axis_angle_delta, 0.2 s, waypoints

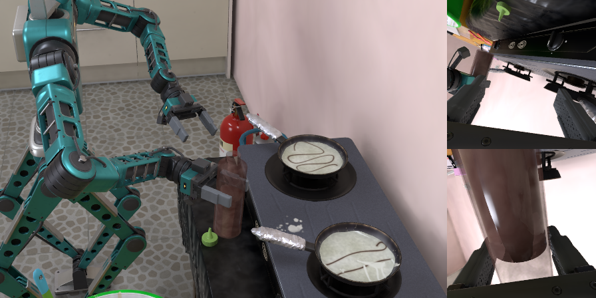R 440 -484 871, 74 -68 -1, 67 73 -7, 69. L 412 -136 815, 37 -85 -36, 87 46 -19, 94. Camera 182 -1557 1752, 17 81 -57, 98 -19 2

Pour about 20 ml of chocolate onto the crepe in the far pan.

right position: 0.6 -0.1 4.6; rotation: -0.78 0.58 -0.25 4.0; gripper: 5.9
left position: -0.1 -1.0 -2.4; rotation: -0.52 -0.64 -0.56 9.0
